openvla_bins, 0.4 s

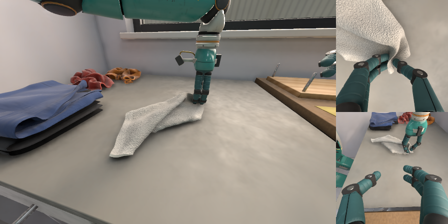R 296 -68 178, -79 38 47, 24 -52 82, 50, tips 0 -34 146, 12 33 147, -12 33 146. L 104 -48 381, 0 85 52, 17 -51 84, 7, tips 0 9 147, 12 -14 148, -12 -15 147. Base. Head 14 32. Camera 978, 0 -85 -52

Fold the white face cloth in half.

128 128 128 128 128 128 101 128 128 128 128 128 128 128 128 128 128 128 127 128 128 128 0 128 130 128 128 128 128 128 132 128 128 128 128 128 128
